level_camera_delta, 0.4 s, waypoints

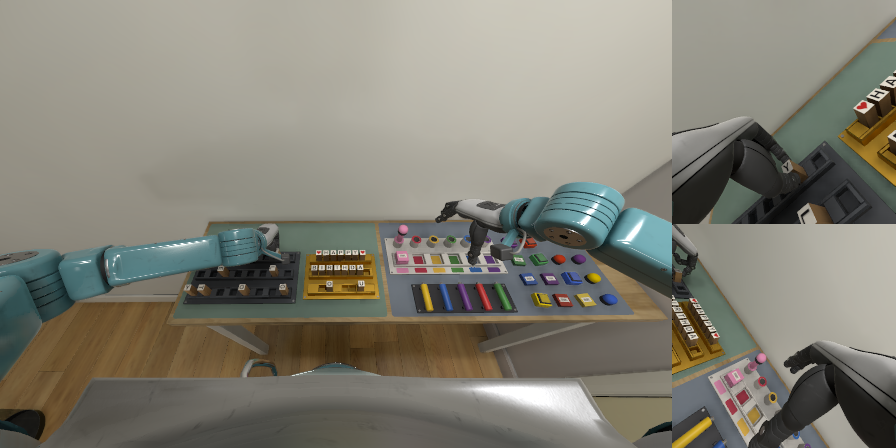R 272 423 283, 1 100 0, -29 0 96, 96, tips 15 -12 123, 21 106 124, 4 106 125. L -177 572 336, 0 100 0, 1 0 -100, 5, tips 15 -32 125, 16 -61 126, 7 -43 74. Base. Head 0 53. Camera 625, 0 80 61, 100 0 0

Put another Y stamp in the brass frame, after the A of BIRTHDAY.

L500467500500500500495t501488496i502512496m500500497
